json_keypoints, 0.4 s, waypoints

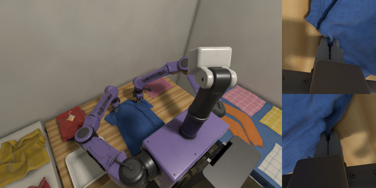R 533 -115 15, 0 0 -100, 93 -36 0, 6. L 567 82 14, 0 0 -100, -100 -4 0, 7. Base. Camera -39 302 865, 54 -42 -73, -60 -80 1
{"right": {"points": [532.9, -115.3, 134.5, 520.5, -110.5, 14.5, 545.2, -120.0, 14.5]}, "left": {"points": [566.6, 81.8, 134.5, 553.5, 81.3, 14.4, 580.7, 82.4, 14.5]}, "base": [0.0, 0.0, 0.000]}

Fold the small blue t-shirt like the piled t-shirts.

{"right": {"points": [529.4, -114.1, 132.5, 516.5, -109.1, 12.5, 542.2, -118.9, 12.5]}, "left": {"points": [563.9, 81.7, 132.4, 550.1, 81.6, 12.4, 576.9, 82.6, 12.3]}}
